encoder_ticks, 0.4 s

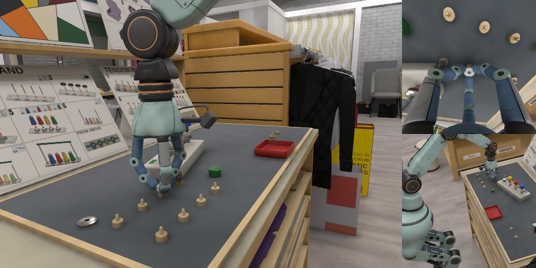R joints -14 34 87 -3 48 -61, 520 138 35, 0 1 -100, 22 97 1, 16, tips 0 -16 146, 14 8 146, -14 8 146. Torso joints 156. Base. Camera 228 502 221, 48 -85 -21, -87 -49 -4
1887,2437,3037,2013,2592,1353,16,0,-16,146,14,8,146,-14,8,146,156,0,0,2048

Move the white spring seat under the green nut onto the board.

1887,2439,3039,2012,2587,1354,23,0,-20,146,18,10,146,-17,10,146,156,0,0,2048
